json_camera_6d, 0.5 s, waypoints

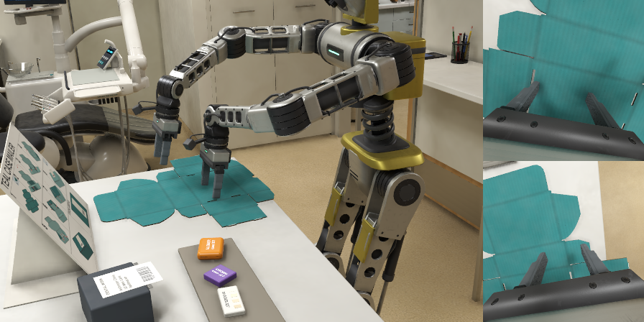R -239 -12 1641, -17 95 27, -38 -32 87, 65. L -88 74 1571, -12 95 30, -37 -32 87, 90. Base. Camera 1502, -5 -93 -36
{"right": {"position": [-0.239, -0.012, 1.641], "rotation": [-0.910, -0.048, -0.412, -0.378, -0.316, 0.870], "gripper": 0.065}, "left": {"position": [-0.088, 0.074, 1.571], "rotation": [-0.920, 0.004, -0.391, -0.372, -0.320, 0.871], "gripper": 0.090}, "base": [0.000, 0.000, 0.000]}

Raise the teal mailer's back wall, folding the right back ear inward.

{"right": {"position": [-0.243, -0.023, 1.679], "rotation": [-0.922, 0.051, -0.383, -0.384, -0.214, 0.898], "gripper": 0.074}, "left": {"position": [-0.085, 0.084, 1.577], "rotation": [-0.923, 0.012, -0.384, -0.368, -0.318, 0.874], "gripper": 0.090}, "base": [0.000, 0.000, 0.000]}
